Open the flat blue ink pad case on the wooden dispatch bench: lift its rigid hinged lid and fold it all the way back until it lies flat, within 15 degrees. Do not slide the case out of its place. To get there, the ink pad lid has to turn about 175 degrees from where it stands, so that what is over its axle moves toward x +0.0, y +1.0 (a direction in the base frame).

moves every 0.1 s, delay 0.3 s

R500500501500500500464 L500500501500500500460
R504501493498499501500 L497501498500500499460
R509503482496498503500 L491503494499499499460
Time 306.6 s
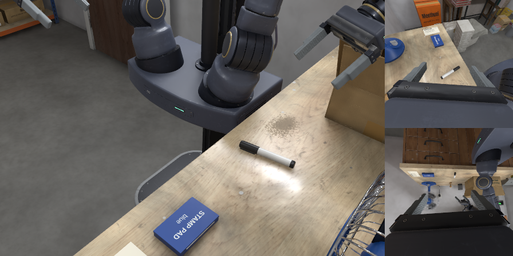C540 R430583458573554458549502587110e429535547 L561589409429564471463501593110e558531487

R515505468493497505500 L484506488498499498500
R519508457490497507500 L478509484498499497460
R522509452488497508500 L476511483498498496470
R522510450488496509500 L476512483498498496500
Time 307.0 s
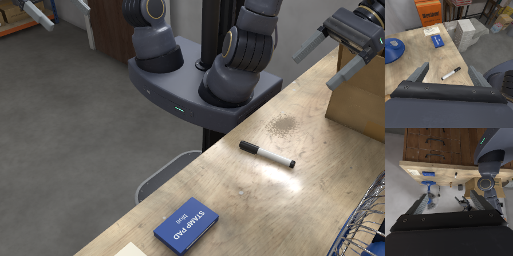C540 R434585450572554457546509588092e427535543 L557591406430565469462503592084e558531488

R523511450488496509500 L476512483498498497500
R523512449488496509500 L476513482498498497500
R523512450487496508500 L477514483498498496500
R522512451487496508500 L477514484498499496500
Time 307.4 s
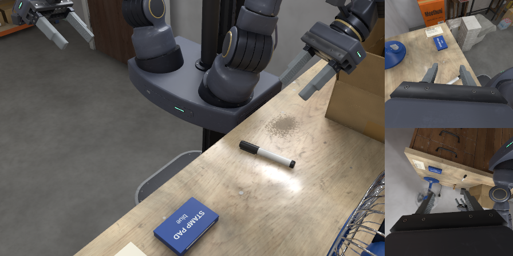C540 R443589428568556452539529588074e423538530 L546596398435568466460508591054e558531487

R522514451488496509500 L477515484497499496500
R522515451488497509500 L478517484497498497500
R522516451487497509500 L478518485498498497500
R521516453488496508500 L479518485498498496500
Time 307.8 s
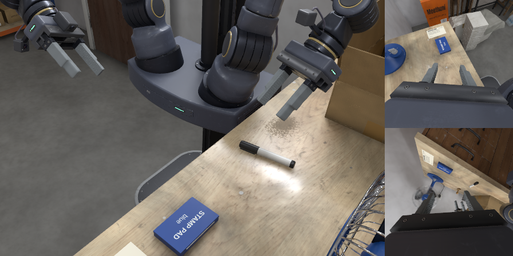C540 R452595406564555447528548583074e422543513 L535603390440570462459513590054e559531483

R521518453488496508500 L479518486498498496500
R521519453488496509500 L481519486498498497500
R521520454488496509500 L481521487497499497500
R521522455487496508500 L481522487497499496500
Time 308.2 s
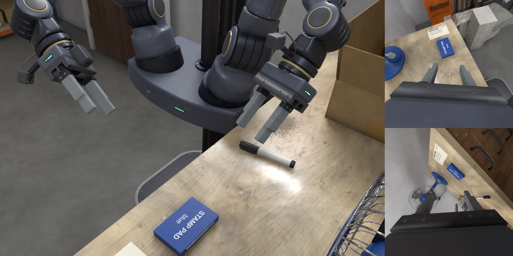C540 R462603384561553441516565574074e424552495 L526611383445572459457518589054e561530476

R520525455487497508500 L482523488498498496500
R519526455488497509500 L483524488498498497500
R517525461489496508500 L485522490498498497500
R514522468490497506500 L488519493498499497500
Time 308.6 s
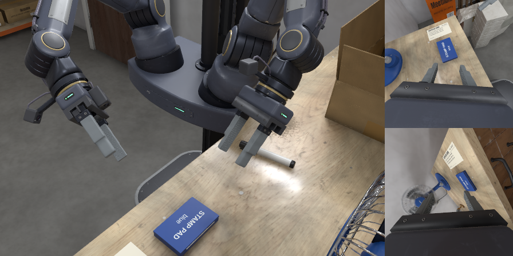C540 R471613364558550436502578562074e430566478 L517621377449574455456523587054e561531465

R510517477492498505500 L491514496498499498500
R506512485495499504500 L495510497499499498500
R504507492497499502500 L497505499
R502504496498500501500 L498502500
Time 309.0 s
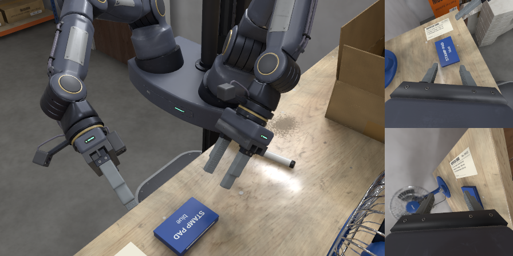C540 R477622350557547432492585552074e436578468 L512630373453574453456527586054e560532456

R500501499 L499500501
hold
L500499501
hold
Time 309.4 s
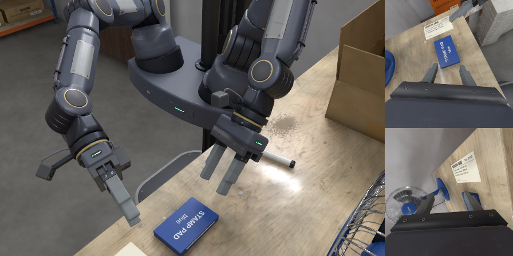C540 R478625346556546431489587548074e440585464 L511632372454575452455528585054e559533452

hold
hold
hold
R500498503 L500498503
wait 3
R506507500498498499500 L496508498
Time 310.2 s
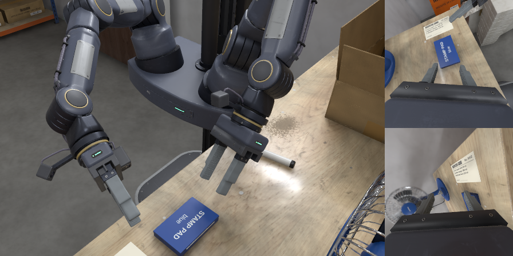C540 R478625347556546431489587548074e440584465 L511632373454575452455527585054e559533453

R512514499497497499500 L494516496499500500500
R511518499497497499500 L494519496
R509517502498497498500 L496517497
R505513503498498498500 L497512499
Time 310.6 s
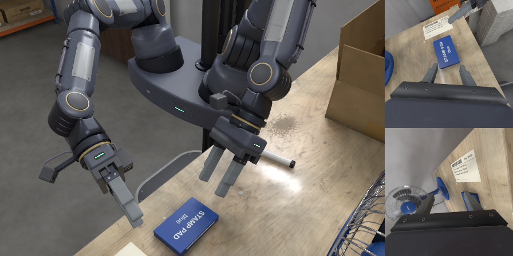C540 R480629346558544431488588546074e440588463 L510636371454575452455528585054e559534448

R502507503 L499507500
R501504503499499500500 L500503501
hold
hold
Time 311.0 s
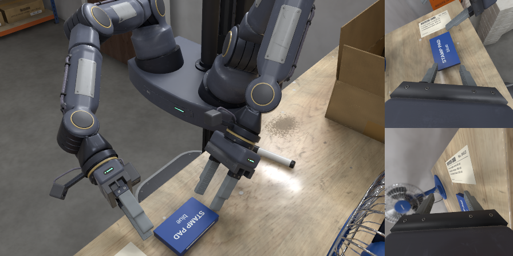C540 R483635346561541432489589543074e439592462 L508642370454575451455528585054e559537442

hold
R502501503501498500500 L498503499
R504503504501496500500 L496506497
R506503505501496500500 L496505496
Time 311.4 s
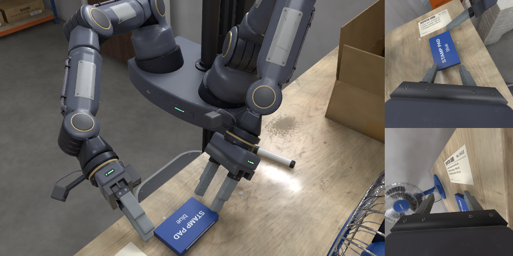C540 R483635346561540432489590543074e439593462 L508642370454575451455528585054e559537442

R508501506500496500500 L495502495500500500500
R511501507500495499500 L492501492501499501500
R517502511501494499500 L492500491501499501500
R519503512502494498500 L491499489502499504500
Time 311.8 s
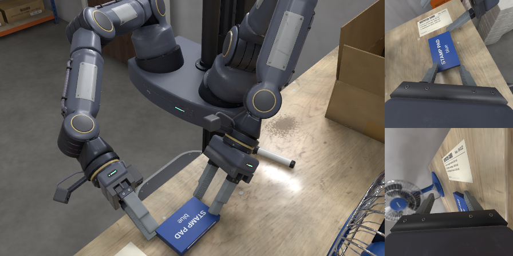C540 R484636347564541435486589543074e440595462 L507643369454575452455527585054e559538439

R520505513503494497500 L491498489504499507500
L491497489505499509500
R519507512 L491496489506498510500
L490496490507498511500
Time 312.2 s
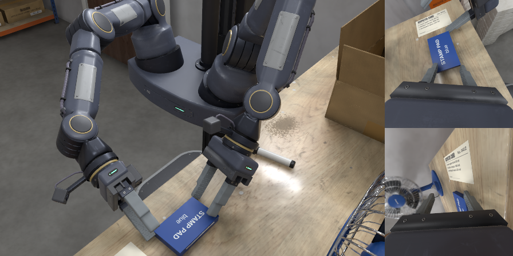C540 R485636347565540436482590539073e440595461 L507643369452575455455523587055e557538438

L493499492508498511500
R515505510 L494496493506497510500
R514504509505498497500 L496496495505497510500
R508503505504500497500 L499496498506498510500
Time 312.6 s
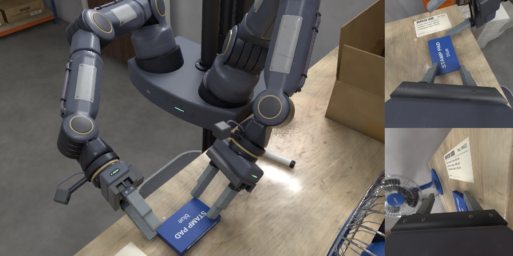C540 R486636348566540437482590539073e439595462 L506642367442573465454506589055e556539436

R497501499503503498500 L505496504506498510500
R492500496502504498500 L507496506505499508500
R490499495500505499500 L506496506505499506500
R491498496500505499500 L505495506
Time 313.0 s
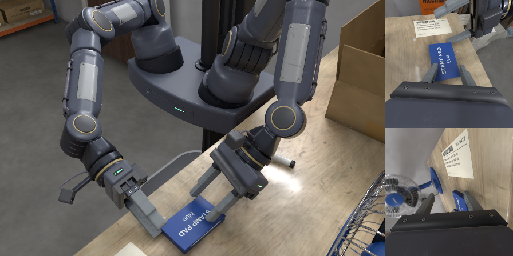C540 R487636349566541438484589542074e440594462 L506640366433568471453490587054e557541433

R491497496500505500500 L506495506
R496496498 L505497505
R499497500
hold
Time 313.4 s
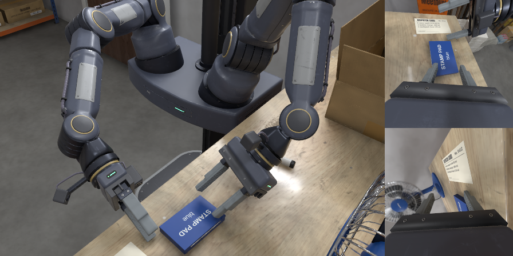C540 R484636347563541434488589544074e439594462 L509639368429566473452484586054e558541434

hold
R501499503 L502498503496501496500
R503499503501500500500 L504498504491502491500
R503498504 L505500506488503488500
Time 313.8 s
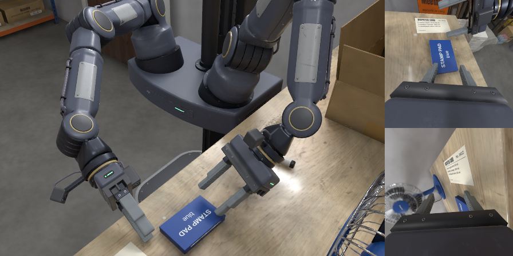C540 R483636346562541433488589544074e440594462 L510639369429566473452484586054e558540435

R503498504502499500500 L505503507488503486500
R503499503502499500500 L504505505488503486500
R503499503502499500500 L503506503488503487500
R503499503 L502506501490502489500
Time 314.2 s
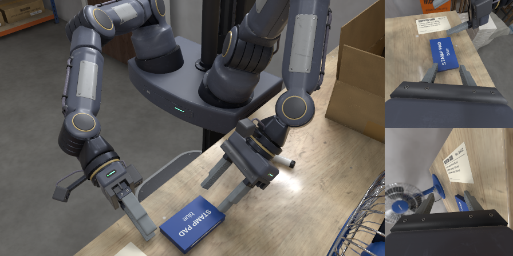C540 R484635347562542434488588545074e440593462 L512639370438571466454502589054e558538439

R502498503501500500500 L501504500492501492500
L500502501496501496500
L500500501498501498500
hold
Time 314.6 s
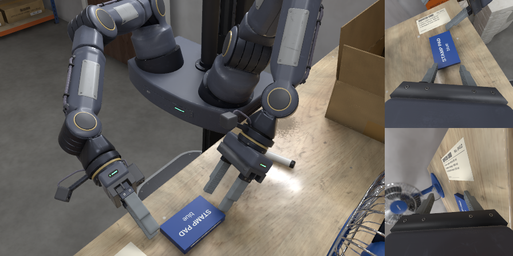C540 R485635347563544436488587548074e441593462 L513642371449574457460524588054e558536442

hold
hold
R502501505500498500500 L497502499500500499500
R505503507499497500500 L494504497
R506503507499497500500 L492503496500500499500
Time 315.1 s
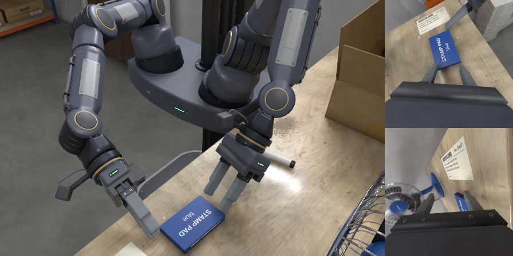C540 R486635347563544436488587548074e441593462 L513642371451574455462528588054e559536442

R505501505500497500500 L492501495
R504501504500497500500 L488501493
R507501505501497499500 L488500492
R512502508502496498500 L489500492
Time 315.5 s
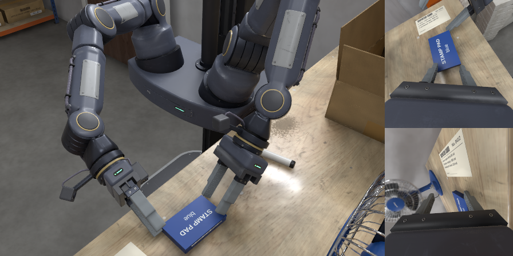C540 R487636349565544437486587546074e441593462 L511643369452576456462528588054e558537440

R515502510502496498500 L488500491
R518503511503496497500 L489500490
R519503511 L489500490
L489500490
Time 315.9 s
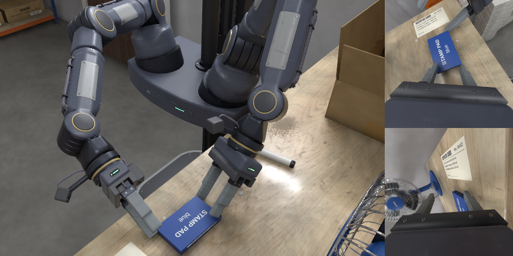C540 R486636348564544437483588544073e440594462 L509643369452577457463527589055e556537439

hold
hold
R521504512505495495500 L489498488
R523504513 L488496487498497502500
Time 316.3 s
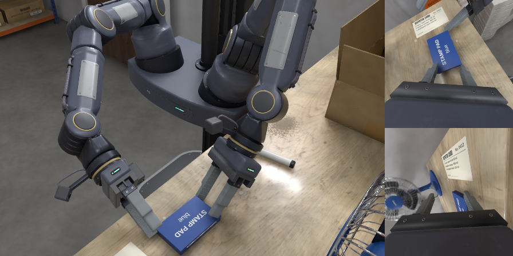C540 R486636349564544437482589543073e440593462 L508643369452577458464526589055e556537438

R525505513506495495500 L488494485498497503500
R526506514 L488492484499497505500
L488491485500497507500
R525507516 L487490486502496509500
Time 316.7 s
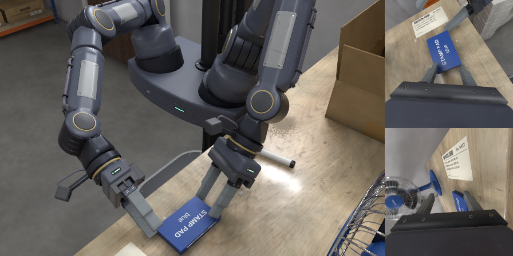C540 R486636348564544437481589542073e440594462 L508643368452578459464525590056e556537438

R525509516507494494500 L487490487504495511500
L487490487504495512500
L487492488505495513500
L487493488506494513500
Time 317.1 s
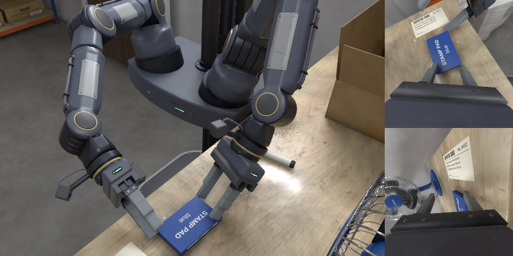C540 R486635348564543436481589541072e441593462 L509642367447577466464516592057e555538437

L487494489507494513507
L487495489508494513500
R522505514507496494500 L489497491505494510500
R518504512507497494500 L491499493504494509500
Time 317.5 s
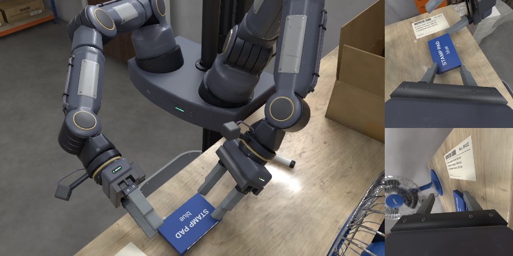C540 R486636348564544437480589541073e441594462 L509639367438574474463502593057e556539435

R512503509507499494500 L493502497504495508500
R507502507506500494500 L496502501504495506500
R503501505505501495500 L497502503503496505500
R499500503504502496500 L500502505502497503500
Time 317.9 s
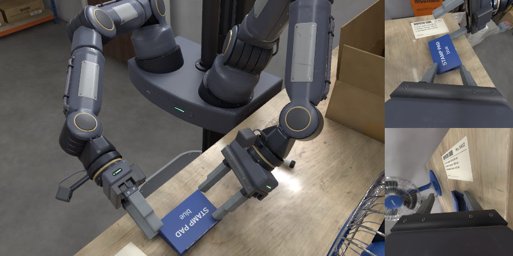C540 R486636348564544437482589543073e440593462 L509638366430568478462490592056e556541432

R496498501504504497500 L503501506502497502500
R493497499503505498500 L505498507502497501500
R495497499 L504498505
R499498501500501499500
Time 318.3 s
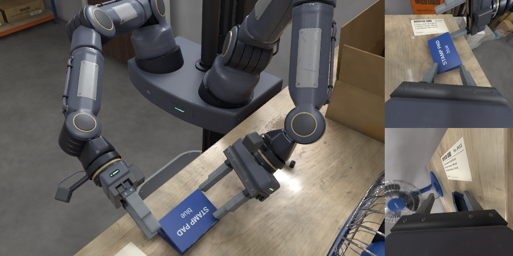C540 R485636348563544435487588547074e440593462 L510639368428566478459485590055e557541432

hold
hold
R501493502499501499500 L503500502498495499500
R504488504 L505501503495491499500
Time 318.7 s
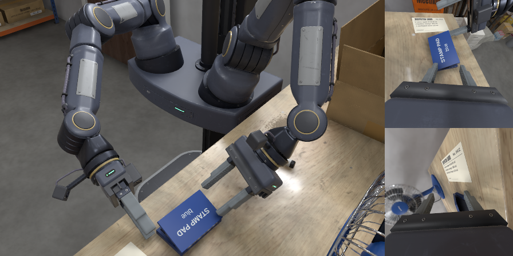C540 R484636347561543434489587547074e440592462 L511639369428566478457484589055e557541433

R509488510499499499500 L505501503494488498500
R514493515499496500500 L505501502493487498500
R516498518500493500500 L504503502493487498500
R517500518500492500500 L503505501494487497500
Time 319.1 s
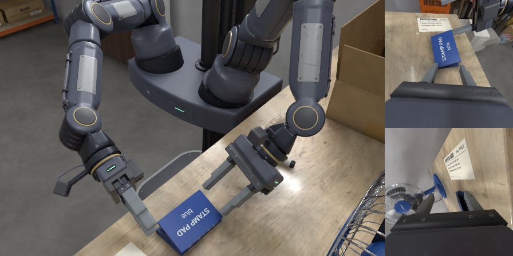C540 R486632349562542433490588547074e439589463 L513640369432565466447489584055e558539437

R514504514500494500500 L500504500495488497500
R508505509500496500500 L498501498495490498500
R503505504 L497500496495492499500
R501505502 L495498495496493499500
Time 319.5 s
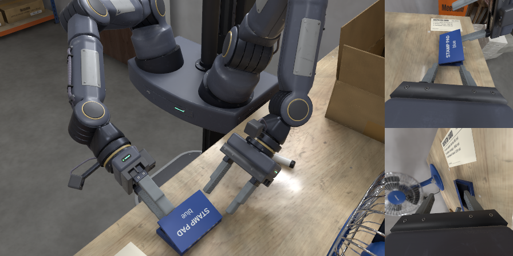C540 R493633355568542440486588545074e437587465 L514641369443564448432499573055e559537440

L495493494
L495488493
L500482489500499500500
L506478484500497500500
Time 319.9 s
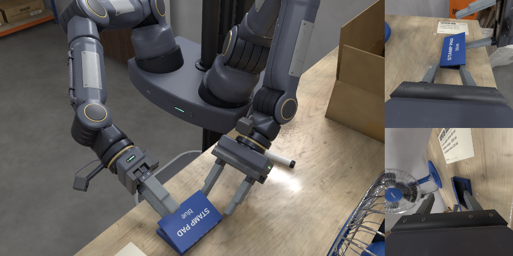C540 R493634356569542441485588545073e437588464 L512641367449562440425503567055e558537440

L515479479500495500500
L522484476500494500500
L525493476500493499500
L523502478501493499500
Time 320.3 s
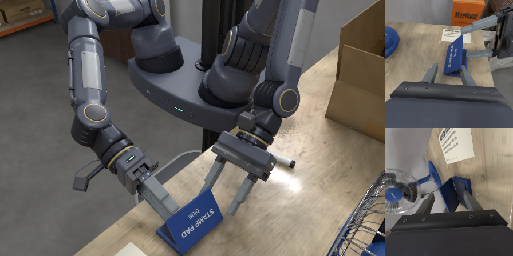C540 R493634356569541440485588545073e437588464 L514633360452562438423503564055e558536444

L520509481501493500500
L517513486500493500500
L513515490499495500500
L509516493499497500500
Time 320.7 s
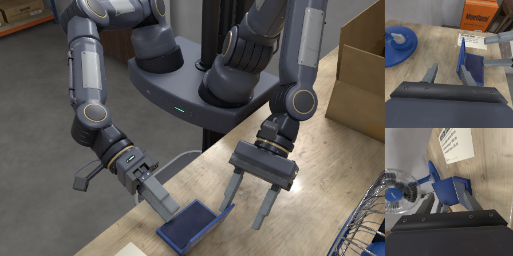C540 R493634356569542441485588545073e437588464 L524633350458563434417503556055e558538440

L506514496500498500500
L503511499
L501506500
L500503501e503503496
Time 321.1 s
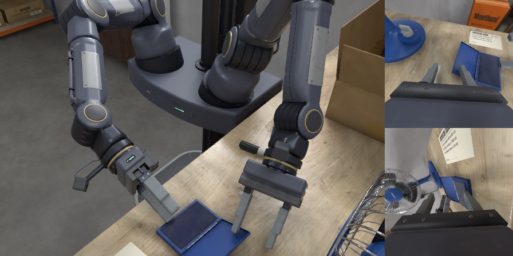C540 R493634356569542441485588545073e437588465 L528640346462563432414503551055e558541433

hold
hold
hold
hold
